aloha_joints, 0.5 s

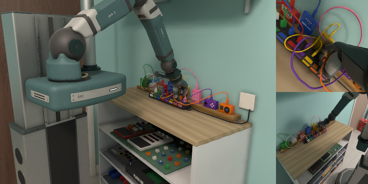R joints -84 51 98 -9 4, 106 622 33, -3 5 -100, 15 99 5, 0, tips 17 36 105, 25 51 106, 7 44 64. Torso joints 712. Base. Camera 743 -431 376, -65 73 -24, 75 67 1
[-1.468, 0.889, 1.718, -0.157, 0.065, 0.00, 0.017, 0.036, 0.105, 0.025, 0.051, 0.106, 0.007, 0.044, 0.064, 0.712, 0.000, 0.000, 0.000]

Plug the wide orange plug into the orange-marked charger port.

[-1.465, 0.898, 1.705, -0.155, 0.055, 0.00, 0.019, 0.048, 0.100, 0.020, 0.043, 0.102, 0.007, 0.045, 0.063, 0.712, 0.000, 0.000, 0.002]
